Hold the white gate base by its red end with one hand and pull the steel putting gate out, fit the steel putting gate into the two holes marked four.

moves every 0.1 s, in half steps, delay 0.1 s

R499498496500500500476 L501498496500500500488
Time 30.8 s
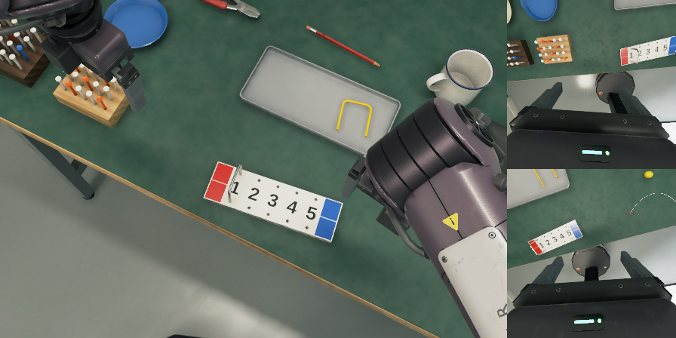C569 R548657292500600500580500439110e558578217 L454649337500600500580500439110e396572288

R488504504501488503500 L506508494499508497500
R471514516504470508500 L514526490499520491500
R455526527506454513500 L519542488498532487500
R443532537510440514500 L525552488498540482500
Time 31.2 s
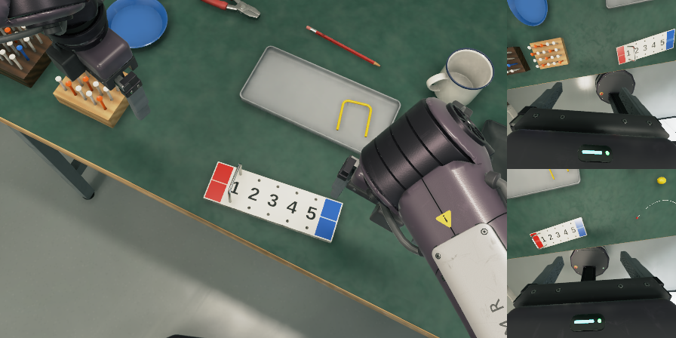C569 R543659294496600501588504453102e558579218 L456653336504600499573496431109e394574289

R438536540514432515500 L530558485498544480500
R436538539516432516500e493522527 L531560483501546479500
R439540536518432515500e493522525 L532558481503546480500
R440542534523432514500e497528527 L532556481503544478500
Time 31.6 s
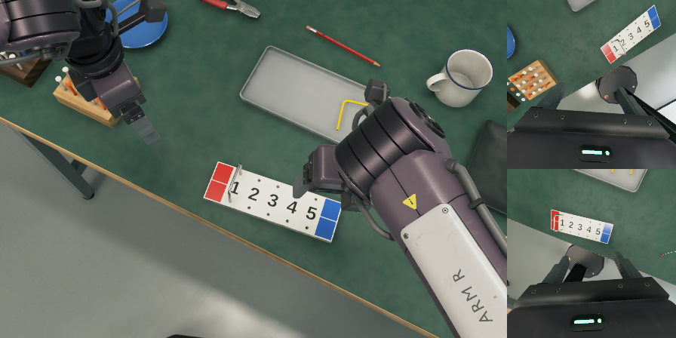C569 R529668304482598506598517503086e557583224 L463666333518598494543487411098e389582294

R440548532525434513500e499532527 L533556484503544478500
R443550531526436511500 L533558484506544477500
R443552529528436512500 L533558484508542475500
R446554528530436510500 L533556484510542476500
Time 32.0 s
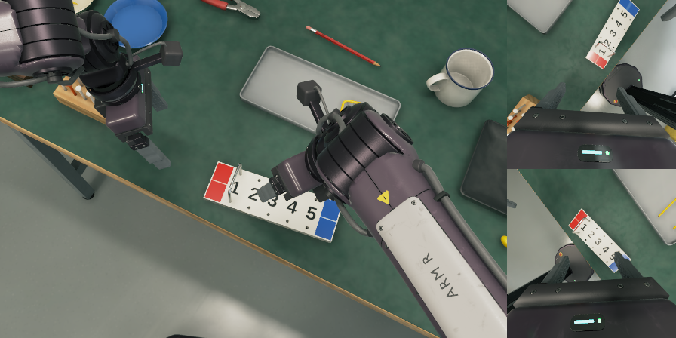C569 R516679312469594511581520555086e556590230 L470680330531594489508485401098e386590298

R450556523533438509500 L533554484512540477500
R454556518533442509500 L532552486512538477500
R462548512529452508500e490532522 L528542486511532480500
R476536509524466504500e490524518 L520530490510524484500
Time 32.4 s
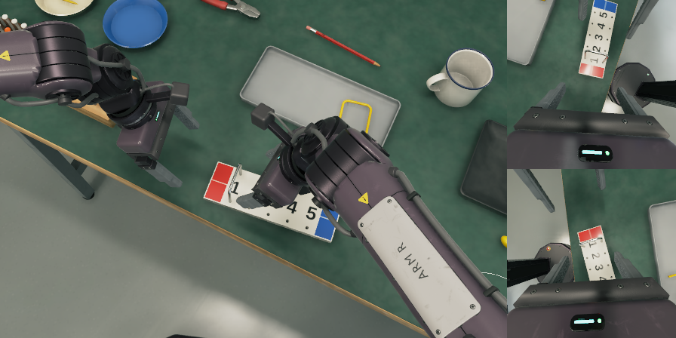C569 R505692317456589515546508589086e556599235 L477692327543589485476495403098e386596302

R487522502514480503500 L513516494506514489500
R494508498506492502500 L504504495
hold
hold
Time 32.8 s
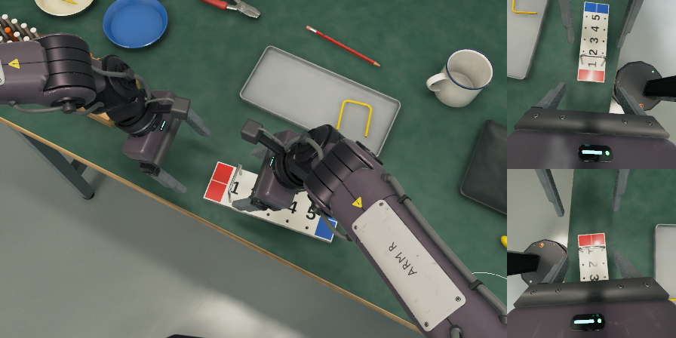C569 R502696319452586516533500594086e555602237 L480696327547586483467500406098e387599304

hold
hold
R501498496
R502498494 L499496496
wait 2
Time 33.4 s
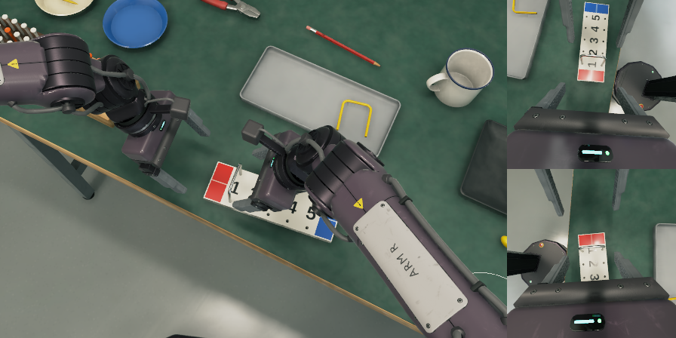C569 R502696318453586517533500594086e555602237 L480695326547586483467500406098e387599304

R499500497 L501502496
R491512501 L510518495
R486526504 L520534492
R481536506 L527548490
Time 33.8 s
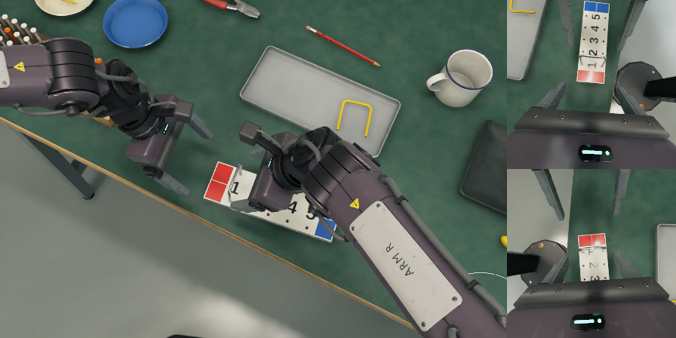C569 R501698319453586516533500594086e555603238 L481698326547586483467500406098e388599305

R477540507 L529552489
R480536504 L527546488
R484528503501500498488 L523538489500500500488
R487520500 L516528491
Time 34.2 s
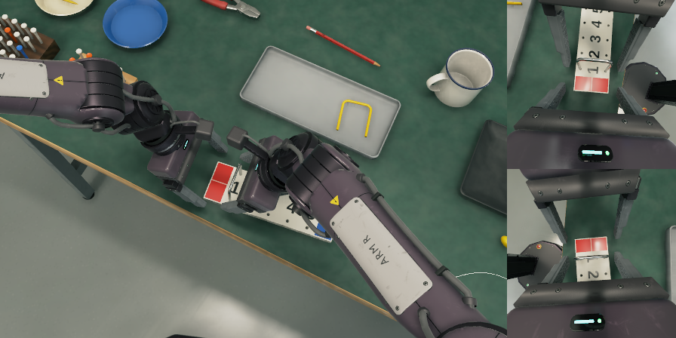C569 R496706321453587516533500594086e552609242 L487709324547587483467500406098e397601311

R490514499 L511518493
R496508499 L506508496503500499500
R498502499 L503502497
L501500496
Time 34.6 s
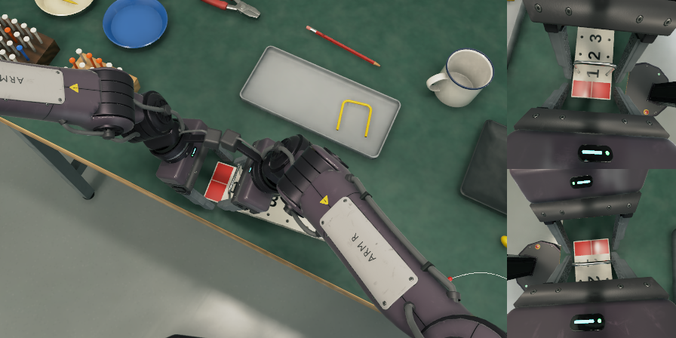C569 R494709321453587516533500594074e550611243 L490713323547586484467500406086e402603313

hold
R501498496 L499498497
R501498496502500501460 L499498497500500500460
R501498496502500501460 L499498497500500500460
R499500497500500500460 L501498498500500500460
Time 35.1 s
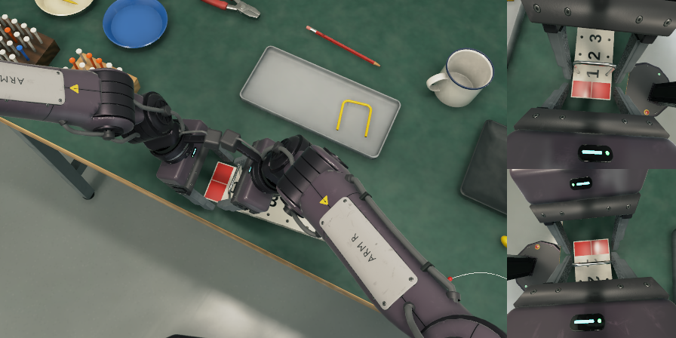C569 R494709321453587517533500594074e550612243 L490714323547586484467500406086e402603313

hold
L499500496500500500460
R501498496500500500460 L499500496500500500490
R501498496500500500490 L499500497500500500490
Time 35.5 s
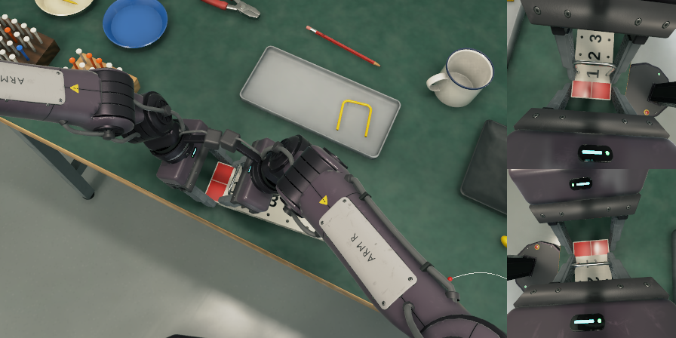C569 R494710322453587517533500594059e550612243 L490714323548586483467500406074e402603313

R501498496500500500490 L499500497500500500490
R501498496500500500490
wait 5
R501494496
R501490496
R501482496
R501476496
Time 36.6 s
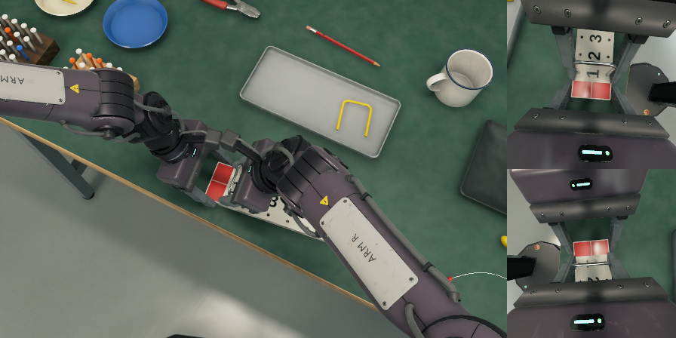C569 R494709321453587517533500594059e550612243 L490714323548586483467500406074e402603313

R501472496
R499474496
R499484497
hold
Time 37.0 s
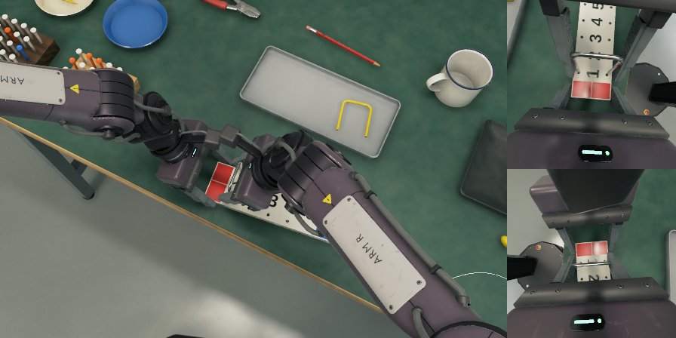C569 R494704321453587517533500594059e550608242 L490714323547586483467500406074e402603313

hold
hold
R520496490
R544494483 L501500496500500500500
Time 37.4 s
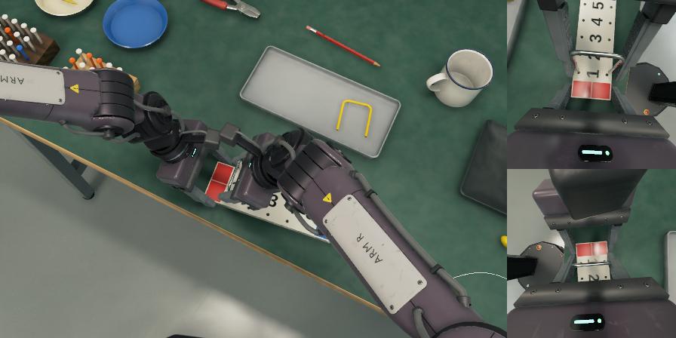C569 R495704321453587517533500594059e550608242 L489714323547587483467500406074e402603313

R563494477
R571498472
R573502472
R568508475
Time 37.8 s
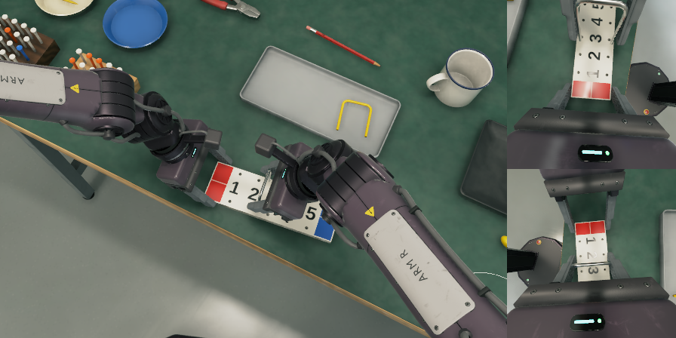C569 R509703316453587517533500594059e558606237 L489714323547587484467500406074e402603313

R553510480
R537508485e518514489
R518506489
R506506496
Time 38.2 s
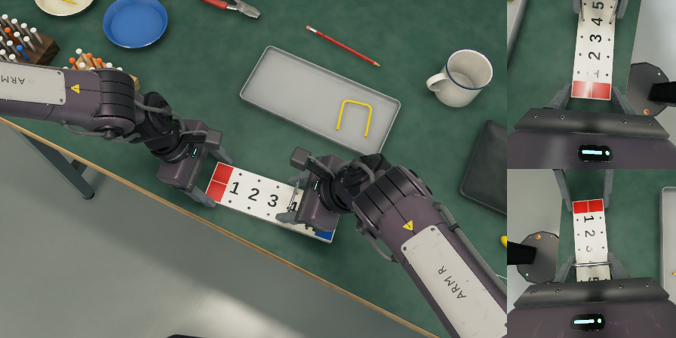C569 R520705313453587517533500594059e565607232 L490714323547587484467500406074e402603313

hold
R499500497
hold
hold
R501500498
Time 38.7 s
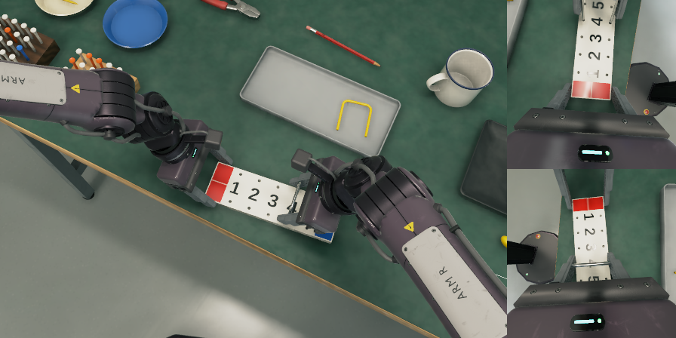C569 R520706313453587517533500594059e565608232 L490714323547587484467500406074e402603313

R501504498
R501506496
R501506496
R499506497500502500500
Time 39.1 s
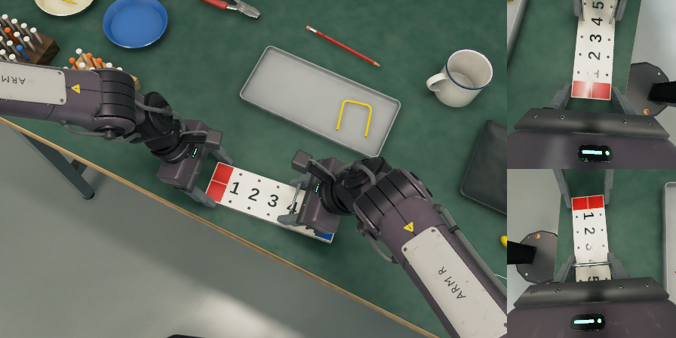C569 R520707313453587517533500594059e565609232 L490714323547587484467500406074e402603313

R499510497
R499510497
R499512497500500500500
R499514497e503522503
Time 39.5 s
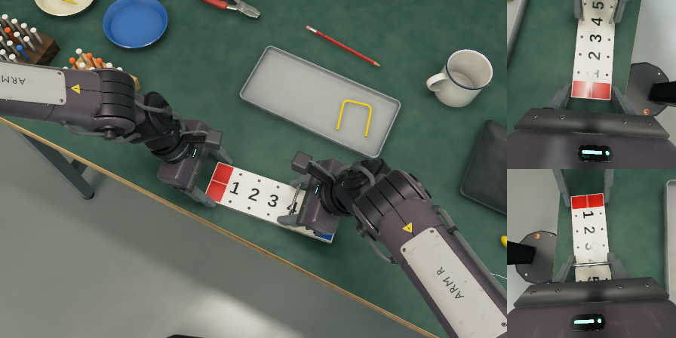C569 R520709313453587517533500594059e565610232 L490714323547587484467500406074e402603313

R499516497e506526502
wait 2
R499506497500502500527 L501500498500500500524
R499502497
R499500497
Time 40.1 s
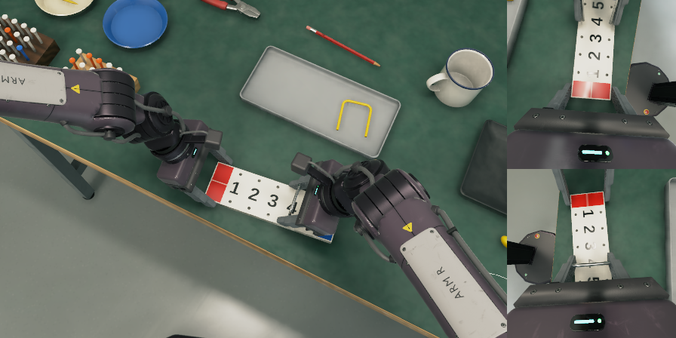C569 R520710313453587517533500594059e566612232 L490714323547587484467500406074e402603313

hold
L499500497
hold
R501498496
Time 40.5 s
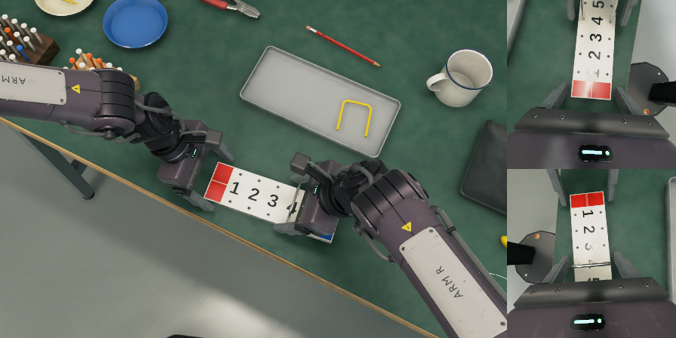C569 R519710313453587517534500594086e566612232 L489714323547587483467500406097e402603313

hold
hold
hold
R511478493 L491478501
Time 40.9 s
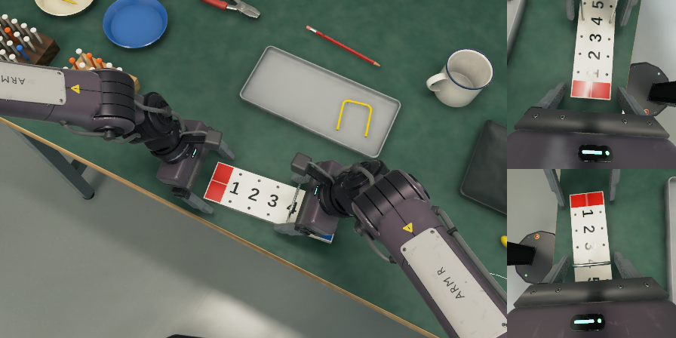C569 R520710313453587517534500594086e566612232 L489714323547587483467500406098e402603313

R521456488500498500524 L479456506500500500512
R528438486 L470436507
R532428486 L468426508
R530424487 L470426507
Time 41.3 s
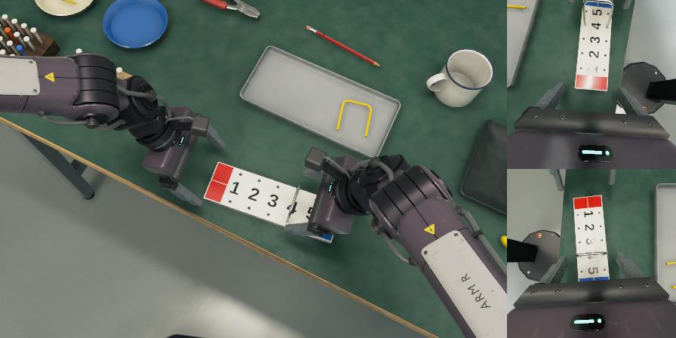C569 R525700311453587517533500594100e568607228 L485703325547587484467500406109e395601309

R525430488 L475430506
R520446490e500468483 L481444506
R513460492 L486458504
R508478496 L494478500
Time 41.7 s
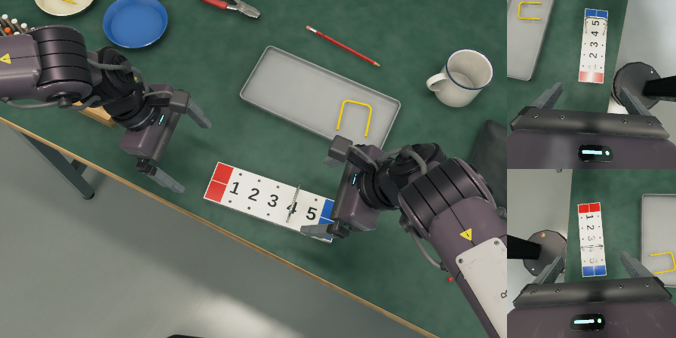C569 R530686309453587517533500594110e570599222 L479690327547587483467500406110e386598302

L499492497
hold
hold
hold
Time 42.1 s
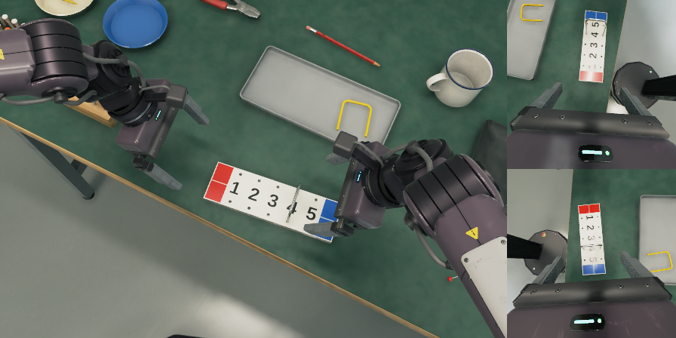C569 R530684309453587516533500594110e570597221 L479688327547587483467500406110e384598301

hold
R499498496
L499498496
R499498496
hold
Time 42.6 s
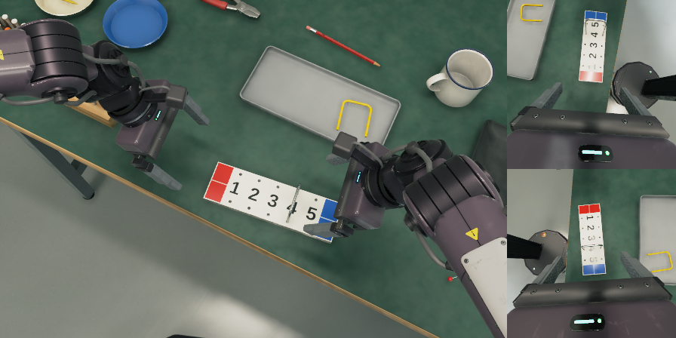C569 R530684309453587516533500594110e570597221 L479688327547587483467500406110e384598301

hold
hold
hold
hold
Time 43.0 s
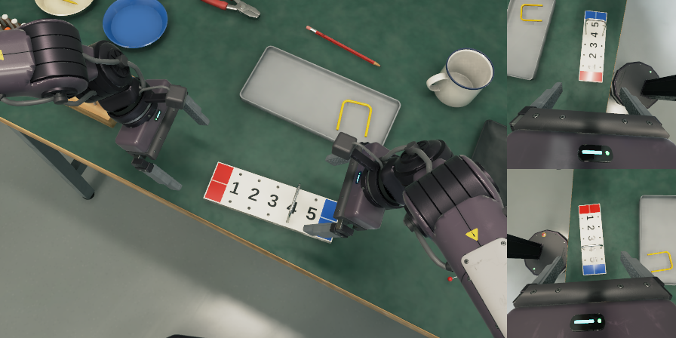C569 R530684309453587516533500594110e570597221 L479688327547587483467500406110e384598301

done
